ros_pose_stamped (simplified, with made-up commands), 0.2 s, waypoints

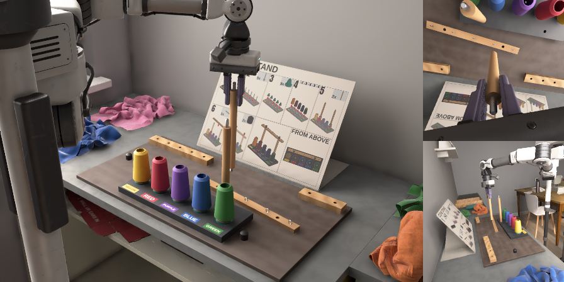R 743 -3 271, 0 0 -100, -39 92 0, 18. Base. Camera -161 -653 687, 71 56 -43, 63 -78 1
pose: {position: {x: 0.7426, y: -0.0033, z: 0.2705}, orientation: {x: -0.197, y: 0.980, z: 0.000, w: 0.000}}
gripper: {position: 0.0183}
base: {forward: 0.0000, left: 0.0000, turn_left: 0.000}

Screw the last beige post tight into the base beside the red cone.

pose: {position: {x: 0.7207, y: 0.0358, z: 0.2775}, orientation: {x: -0.397, y: 0.918, z: 0.000, w: 0.000}}
gripper: {position: 0.0113}
base: {forward: -0.0001, left: 0.0001, turn_left: 0.000}
